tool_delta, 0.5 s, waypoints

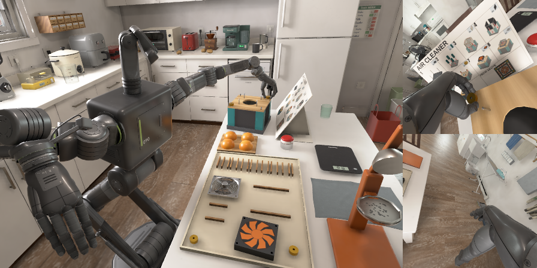R -267 384 350, 0 100 0, 66 0 -75, 96, tips 15 -12 123, 21 106 124, 4 106 125, -13 107 122, -28 104 102. L 377 537 1440, 0 100 0, -97 0 26, 20, tips 19 -28 124, 24 -64 125, 6 -63 125, -10 -42 56, -22 -42 50. Base. Camera 1452, -3 47 88, 100 6 0

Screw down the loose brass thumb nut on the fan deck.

R500500500500500500500 L500500499500500500515t499510500i500490500m500490500r500501503l501502502 B500500500
